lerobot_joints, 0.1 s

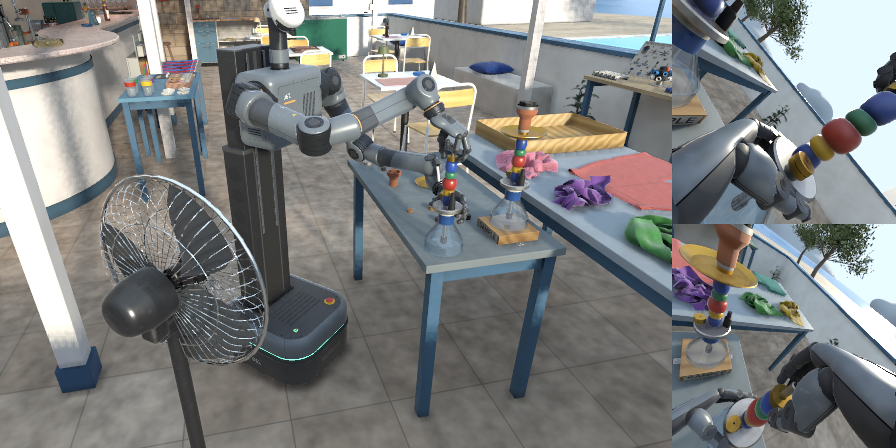R joints 74 24 -57 86 42 -87 71, 655 69 1023, -1 7 -100, 100 -2 -1, 34, tips 16 21 124, 26 72 125, 6 71 124, -13 40 62. L joints 16 19 -10 84 91 -40 21, 647 81 843, 7 -99 -9, -99 -8 11, 80, tips 19 -1 126, 29 -105 124, 6 -88 125, -17 -97 121. Torso joints 621. Base. Camera 1142 -1258 1492, -51 73 -45, 83 56 -1
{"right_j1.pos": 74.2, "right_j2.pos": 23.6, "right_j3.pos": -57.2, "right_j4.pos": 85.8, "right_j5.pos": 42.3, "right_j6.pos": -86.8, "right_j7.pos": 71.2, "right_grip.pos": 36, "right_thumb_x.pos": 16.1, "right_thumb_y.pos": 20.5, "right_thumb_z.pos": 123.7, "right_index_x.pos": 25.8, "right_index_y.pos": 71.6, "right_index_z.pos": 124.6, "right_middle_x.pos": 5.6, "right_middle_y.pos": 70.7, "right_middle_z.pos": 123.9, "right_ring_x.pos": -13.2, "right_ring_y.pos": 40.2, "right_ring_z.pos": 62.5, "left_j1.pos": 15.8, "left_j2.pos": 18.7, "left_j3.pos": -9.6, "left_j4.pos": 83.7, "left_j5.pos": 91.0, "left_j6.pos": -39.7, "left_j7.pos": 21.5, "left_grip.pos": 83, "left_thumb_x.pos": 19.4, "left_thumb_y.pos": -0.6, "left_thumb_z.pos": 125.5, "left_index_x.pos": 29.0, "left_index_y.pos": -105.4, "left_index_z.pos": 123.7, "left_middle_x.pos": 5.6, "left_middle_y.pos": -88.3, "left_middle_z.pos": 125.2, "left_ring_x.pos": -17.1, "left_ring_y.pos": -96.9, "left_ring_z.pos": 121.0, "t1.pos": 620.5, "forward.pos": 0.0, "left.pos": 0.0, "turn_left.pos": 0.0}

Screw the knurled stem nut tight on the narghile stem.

{"right_j1.pos": 73.9, "right_j2.pos": 24.2, "right_j3.pos": -57.0, "right_j4.pos": 86.0, "right_j5.pos": 43.2, "right_j6.pos": -85.0, "right_j7.pos": 68.2, "right_grip.pos": 38, "right_thumb_x.pos": 17.1, "right_thumb_y.pos": 19.9, "right_thumb_z.pos": 123.7, "right_index_x.pos": 25.5, "right_index_y.pos": 73.4, "right_index_z.pos": 124.3, "right_middle_x.pos": 5.6, "right_middle_y.pos": 72.6, "right_middle_z.pos": 124.8, "right_ring_x.pos": -13.2, "right_ring_y.pos": 40.3, "right_ring_z.pos": 65.7, "left_j1.pos": 15.9, "left_j2.pos": 18.7, "left_j3.pos": -9.7, "left_j4.pos": 83.0, "left_j5.pos": 91.0, "left_j6.pos": -39.8, "left_j7.pos": 21.4, "left_grip.pos": 67, "left_thumb_x.pos": 21.8, "left_thumb_y.pos": -40.6, "left_thumb_z.pos": 123.5, "left_index_x.pos": 25.0, "left_index_y.pos": -76.1, "left_index_z.pos": 128.8, "left_middle_x.pos": 5.6, "left_middle_y.pos": -87.6, "left_middle_z.pos": 125.3, "left_ring_x.pos": -17.2, "left_ring_y.pos": -96.6, "left_ring_z.pos": 121.0, "t1.pos": 620.3, "forward.pos": 0.0, "left.pos": 0.0, "turn_left.pos": 0.0}
